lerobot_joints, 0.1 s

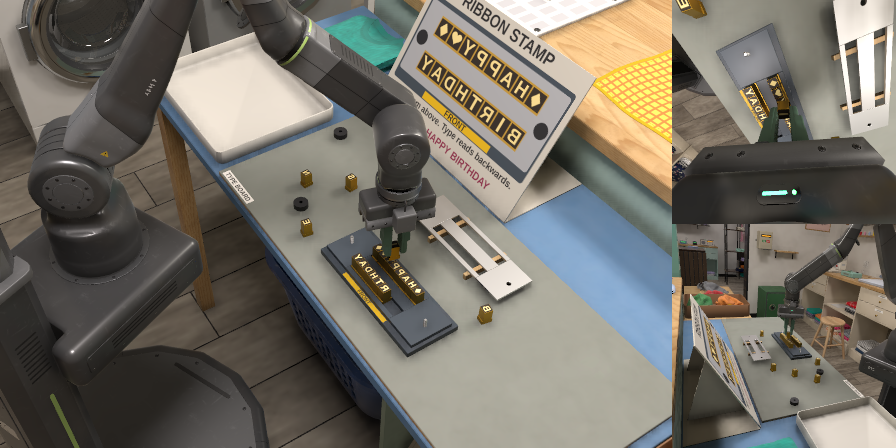R joints 52 43 90 0 48 79, 313 -424 93, 0 0 -100, 76 -65 0, 15. Torso joints 445. Base. Camera -470 -849 1072, 57 39 -72, 56 -83 -1
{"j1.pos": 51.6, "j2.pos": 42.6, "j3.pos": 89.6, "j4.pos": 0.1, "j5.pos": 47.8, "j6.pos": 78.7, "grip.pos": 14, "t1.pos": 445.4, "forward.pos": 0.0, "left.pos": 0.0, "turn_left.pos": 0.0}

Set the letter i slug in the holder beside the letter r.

{"j1.pos": 57.5, "j2.pos": 42.8, "j3.pos": 89.2, "j4.pos": -0.3, "j5.pos": 48.0, "j6.pos": 61.5, "grip.pos": 0, "t1.pos": 445.4, "forward.pos": 0.0, "left.pos": 0.3, "turn_left.pos": 0.0}
